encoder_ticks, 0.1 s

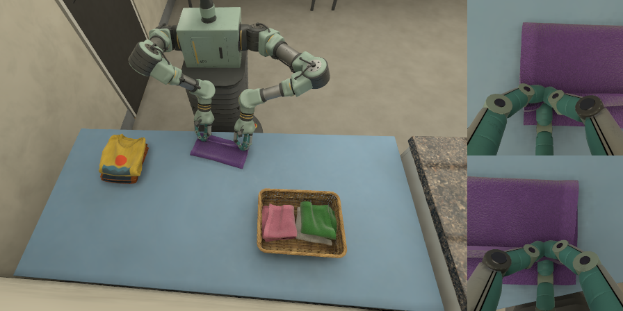R joints 118 -4 -132 126 -133 73 64, 427 -24 833, 46 -11 -88, -60 -77 -22, 0, tips 0 -7 147, 5 1 147, -9 6 148. L joints 103 43 -121 132 -149 74 8, 472 169 834, 46 -11 -88, 24 -94 24, 0, tips 0 4 147, 6 -3 146, -11 -7 145. Torso joints 280. Base. Camera 1082 250 1835, -49 -10 -87, -9 99 -7
3387,2007,548,3480,537,2874,2776,0,0,-7,147,5,1,147,-9,6,148,3219,2540,675,3551,348,2895,2137,0,0,4,147,6,-3,146,-11,-7,145,280,0,0,2048

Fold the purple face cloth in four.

3387,2008,547,3479,536,2873,2775,52,0,26,122,-34,-20,106,33,-19,106,3218,2539,675,3549,348,2894,2136,42,0,-28,122,-29,17,110,23,13,114,280,0,0,2048
